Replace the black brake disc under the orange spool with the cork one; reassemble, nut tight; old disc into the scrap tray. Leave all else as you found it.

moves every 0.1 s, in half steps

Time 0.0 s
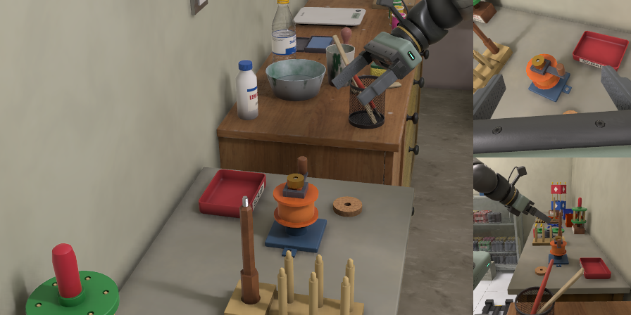C528 R544626544422555471474514596110e642559496

R500500500500500500460
R496502497501500497460
R491504491505500491460
R482506486508498485466
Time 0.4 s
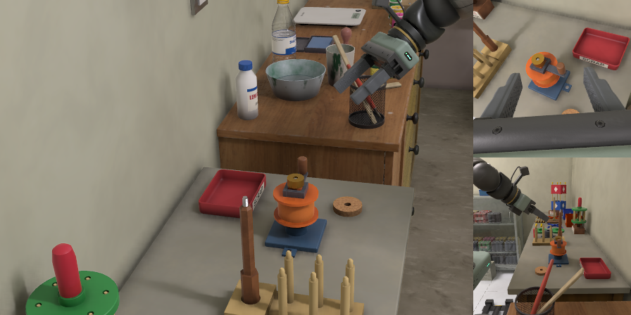C528 R543627543425559472475513596070e642559496

R474508479512498479500
R470514475513498472500
R468514471514496469500
R465516473514496469500
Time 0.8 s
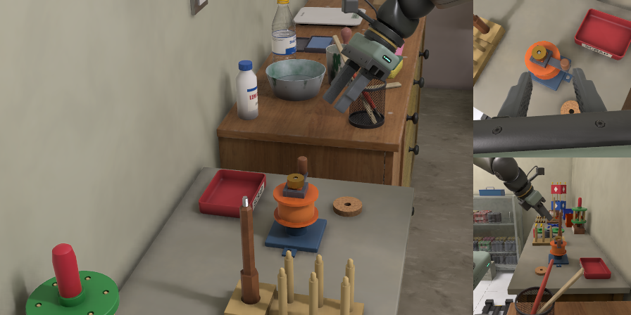C528 R536630537440577477474509596046e640559496

R465518470516496468500
R466518472516496468500
R466518472514496469500
R467522474514496469500
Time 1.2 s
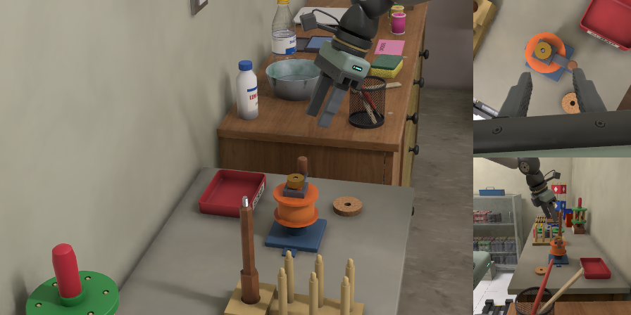C528 R528634531461591485473504596046e632559502

R469524473516496468500
R470528475516496468500
R471530476513496467500
R476532483512496470500
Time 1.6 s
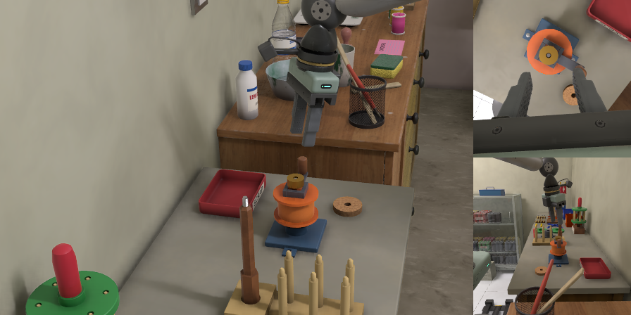C528 R522640526486599494470501595046e619562509

R484532486512496474500
R491526491508498480500
R496520495505498487500
R500510500503498492500
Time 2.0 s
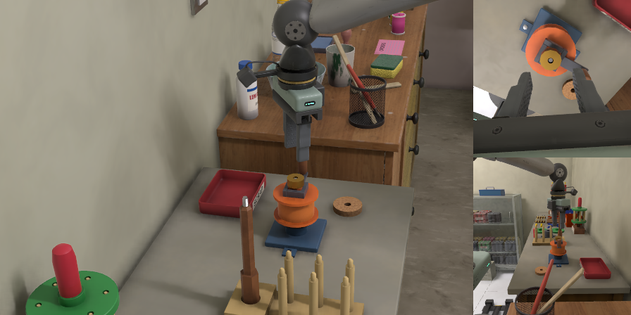C528 R520645524499600500468500595046e608566512

hold
hold
R500504500500496500497
R497508499500490500500
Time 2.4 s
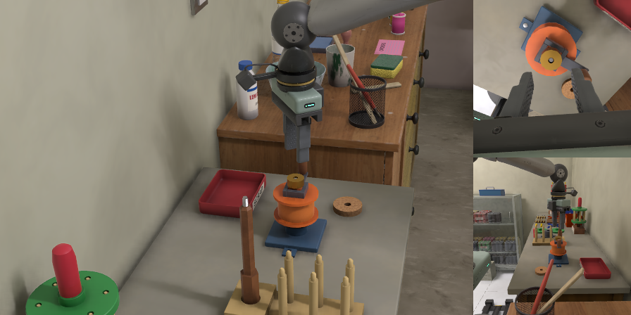C528 R520646524500600500466500594043e607566512

R497512499500486500500
R499516498500484500500
R499524498500482500500
R499530498498484501500
